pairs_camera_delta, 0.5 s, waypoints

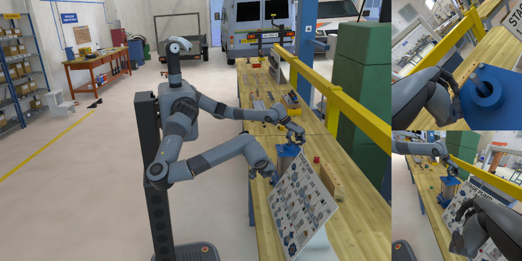R 258 188 1206, -16 72 68, 83 -27 48, 11, tips 17 28 107, 26 65 108, 6 44 75, -13 40 67. L 554 79 1583, 13 93 35, -90 -4 44, 1, tips 17 -33 107, 25 -56 109, 6 -44 72, -13 -40 64. Base. Camera 933, -7 -92 -38

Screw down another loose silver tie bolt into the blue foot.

R: position x=+0 y=+0 z=+0 grip=+1 thumb thumb_x=+1 thumb_y=+0 thumb_z=+0 index index_x=+0 index_y=+0 index_z=+0 middle middle_x=+0 middle_y=+0 middle_z=+0 ring ring_x=+0 ring_y=+0 ring_z=+0 | L: position x=+1 y=+1 z=-1 rotation rx=+1.6 ry=+21.1 rz=+8.8 grip=-1 thumb thumb_x=+4 thumb_y=-25 thumb_z=-14 index index_x=-2 index_y=+22 index_z=-16 middle middle_x=+0 middle_y=+0 middle_z=-5 ring ring_x=+0 ring_y=-1 ring_z=-5 | base forward=+0 left=+0 turn_left=+0.0
